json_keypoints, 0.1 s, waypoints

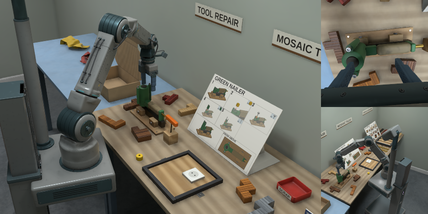R 444 386 190, 0 -1 -100, 23 -97 1, 85. Base. Camera -5 -1241 980, 26 84 -48, 95 -30 0
{"arm": {"points": [443.7, 387.1, 310.2, 431.5, 436.8, 189.7, 455.6, 334.7, 190.8]}, "base": [0.0, 0.0, 0.000]}

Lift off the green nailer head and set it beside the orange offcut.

{"arm": {"points": [436.6, 426.0, 309.9, 424.6, 476.3, 189.9, 449.1, 375.7, 190.0]}}
